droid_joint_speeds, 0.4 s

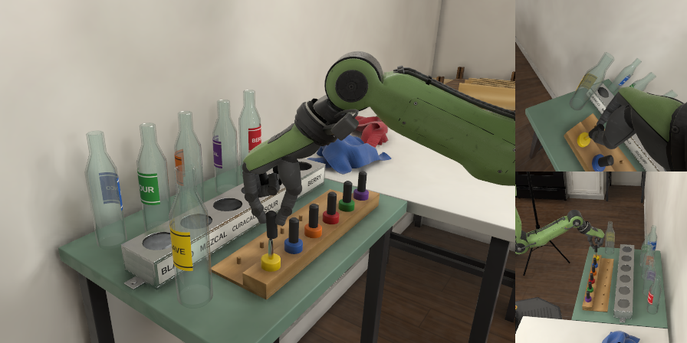R joints 0 -1 113 -76 -2, 477 -146 935, 0 0 -100, 100 3 0, 3, tips 16 33 124, 16 57 126, 7 45 63, -10 43 56. Torso joints 844. Base. Camera 330 396 1237, 27 -88 -38, -96 -29 -1

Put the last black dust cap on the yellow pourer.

[0.01, 0.00, -0.05, 0.04, 0.00, 1.00, 0.000, 0.000, 0.000, 0.000, 0.000, 0.000, 0.000, 0.000, 0.000, 0.000, 0.000, 0.000, 0.000, 0.000, 0.000, 0.000]
